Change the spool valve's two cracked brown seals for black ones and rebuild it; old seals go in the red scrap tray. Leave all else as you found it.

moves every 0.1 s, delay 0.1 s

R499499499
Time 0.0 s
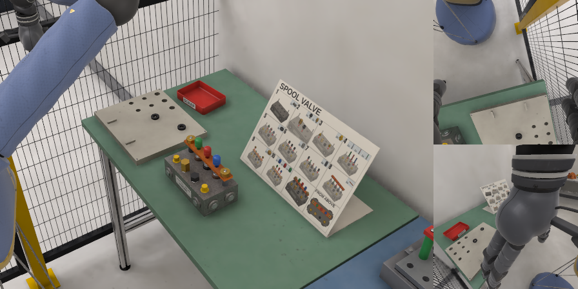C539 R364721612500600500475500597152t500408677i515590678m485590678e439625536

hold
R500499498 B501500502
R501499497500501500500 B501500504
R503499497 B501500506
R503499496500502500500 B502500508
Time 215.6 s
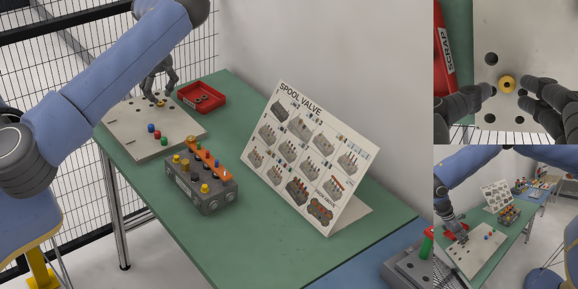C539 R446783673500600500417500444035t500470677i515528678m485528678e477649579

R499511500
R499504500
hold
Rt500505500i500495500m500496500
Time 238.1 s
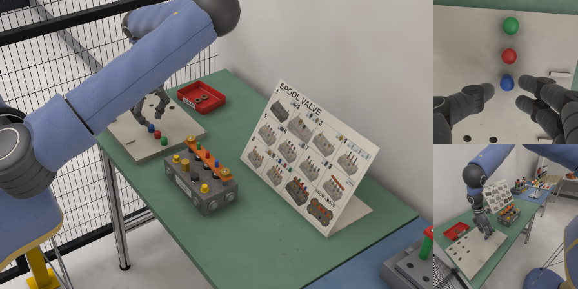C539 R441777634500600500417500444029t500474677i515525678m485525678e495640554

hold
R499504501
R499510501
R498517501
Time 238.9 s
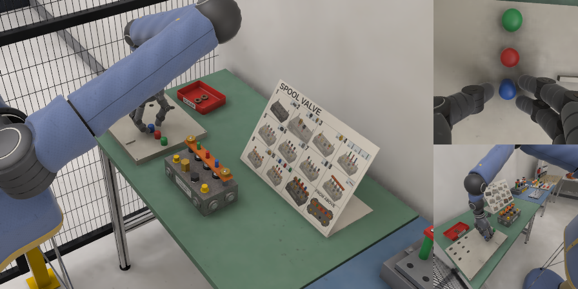C539 R441786634500600500417500444029t500474677i515525678m485525678e496647557

hold
Rt500504500i500496500m500495500
Rt500505500i500495500
Rt500505500i500495500m500494500
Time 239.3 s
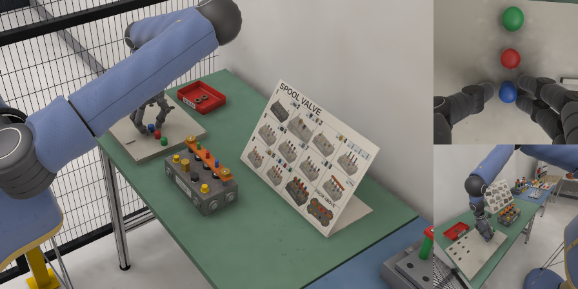C539 R441787634500600500417500444025t500476677i515524678m485523678e496647557

Rt500505500i500495500m500494500
Rt500505500i500495500m500494500
Rt500505500i500495500m500494500
Rt500499500i500495500m500500499
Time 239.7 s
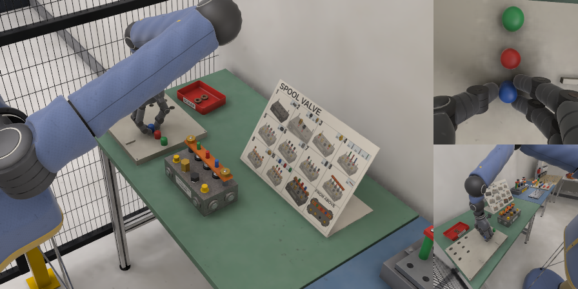C539 R441787634500600500417500444015t500480677i515518678m485518679e496647557

R499500500t500503498i500498499m500496498
Rt500509497i500495498m500492497
Rt500512496i500494497m500490497
R498498500m500491497
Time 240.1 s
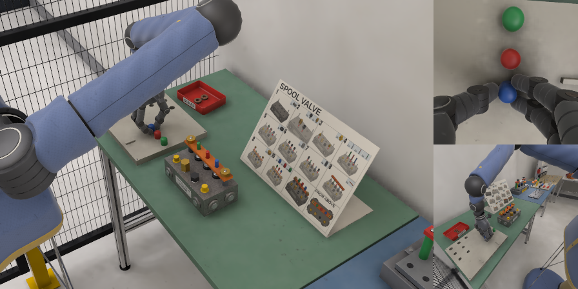C539 R441787634500600500417500444013t500481677i515516678m485517678e496648557

R498495500e498495500
R499490500e498493499
R499482500e499490496
R499477500
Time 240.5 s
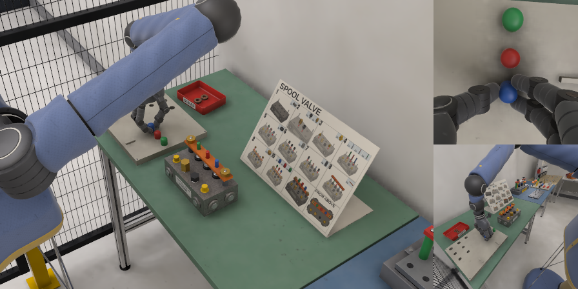C539 R441784634500600500417500444012t500482677i515516678m485517678e496644556

R499479500
R498484500
hold
hold
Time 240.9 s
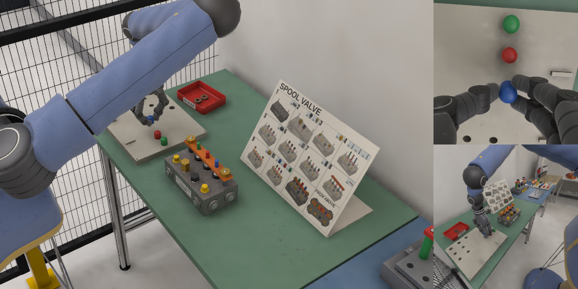C539 R441776634500600500417500444012t500482677i515516678m485517678e495640554

R499499500
hold
hold
hold
R503497495
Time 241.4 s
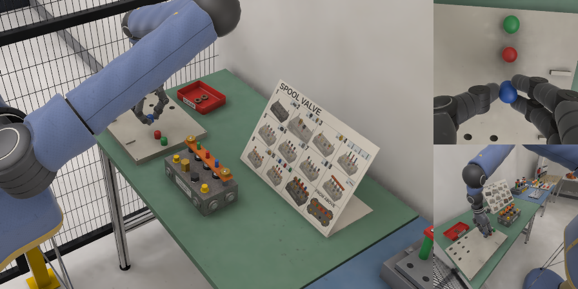C539 R441776634500600500417500444012t500482677i515516678m485517678e495640554

R508493488
R515489479
R521485471e515490468
R526483465e517486459
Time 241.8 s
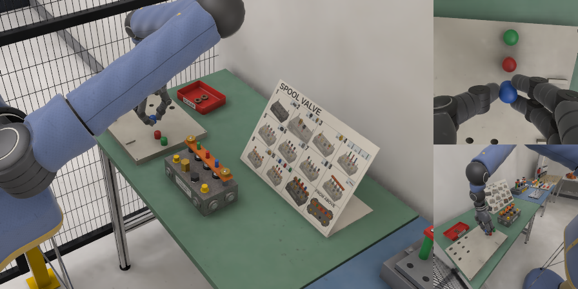C539 R446773627500600500417500444012t500482677i515516678m485517678e501637544

R528481463i500493498m500490497e517486455
R529480462t500512495i500492497m500489496
R530480462t500513495i500491497m500488496
R530480461t500514494
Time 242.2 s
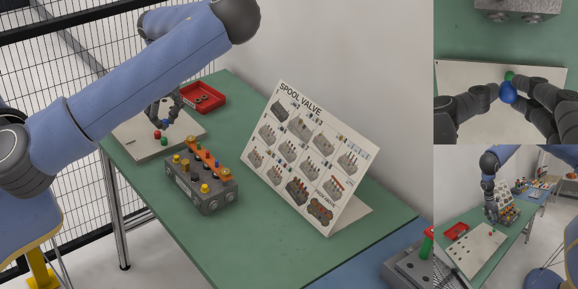C539 R459765611500600501417500444012t500482676i515516678m485517678e508631522

R530480461e511489449
R530481461e508489449
R529482461e508493449
R530487460499500499500e508499449
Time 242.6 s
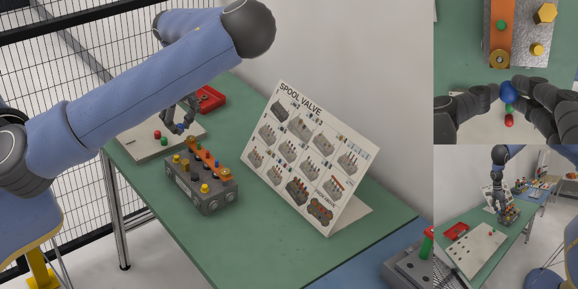C539 R473757594500600501417500444011t500482676i515516678m485517679e513627499

R532492459e508503448
R532498459e507507450
R531502460t500511496i500492497m500489496e506509452
R529503463t500512495m500488495e505510456
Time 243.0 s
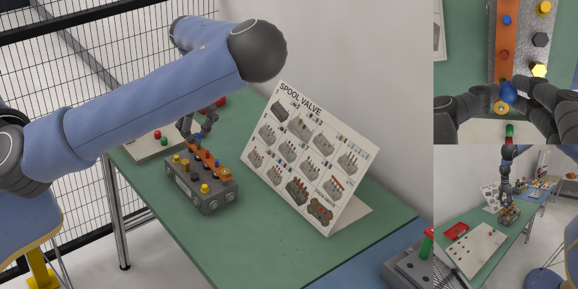C539 R487755576500600501417500444011t500482676i515516678m485517679e516629476

R525502467t500513495i500491496e503510460
R518501475e502508471
R511501484t500511496i500492497m500489496
R505500493t500510497i500494498m500491497
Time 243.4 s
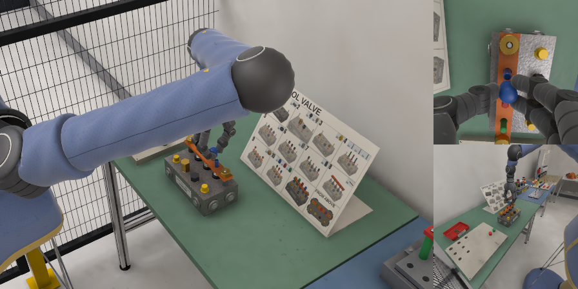C539 R497757563500600501417500444011t500482676i515516677m485517678e516632463

Rt500509497
hold
R498498500
hold
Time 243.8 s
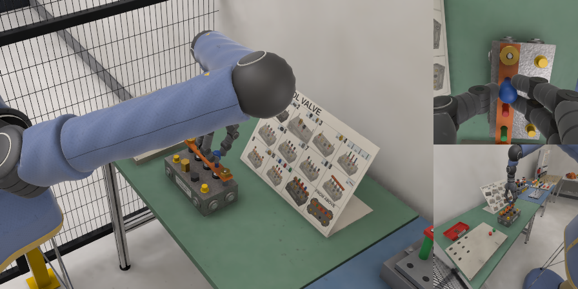C539 R498757562500600500417500444012t500482677i515516678m485517678e516632462

hold
R498502501t500514494i500491496m500488495
R498506501t500516493i500489496m500486495
R498508501
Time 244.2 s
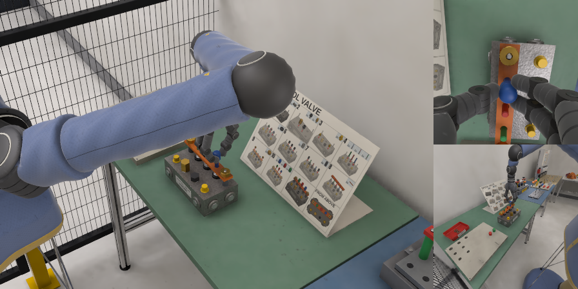C539 R498758562500600500417500444011t500482676i515516677m485517678e517633463

R498508501
R498508500
R498508499
R499508500t500516493i500488495m500485494
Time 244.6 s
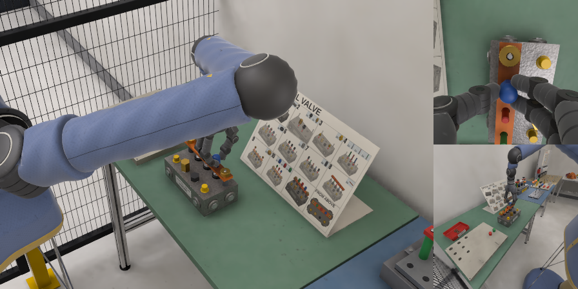C539 R498762562500600500417500444011t500483676i515516677m485517678e518634464

R499511500t500518492i500486495m500483493
Rt500521491i500485494m500482493
Rt500522490i500484494m500481493
hold
